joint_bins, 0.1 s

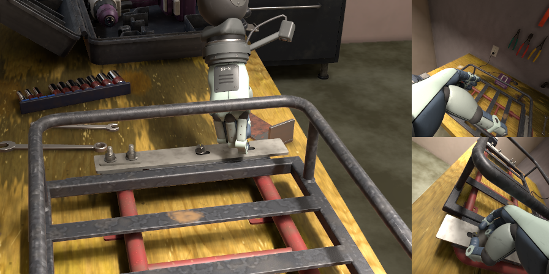R joints 133 13 4 96 -22 -24 -42, 526 -138 978, -20 7 -98, 66 75 -8, 10, tips 15 24 91, 15 55 92, 5 36 62, -9 34 55. L joints 158 49 66 103 57 -16 30, 517 160 1352, 33 -78 -53, -86 -48 17, 81, tips 13 10 103, 18 -89 104, 3 -89 105, -11 -90 102. Torso joints 756. Camera 1046 505 1470, -50 -71 -50, -83 56 2

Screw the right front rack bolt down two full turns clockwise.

128 128 128 128 128 128 128 25 128 130 128 128 127 128 128 128 128 128 128 128 128 128 128 128 128 128 128 255 128 128 128 128 128 128 128 128 128 128 128 128 128
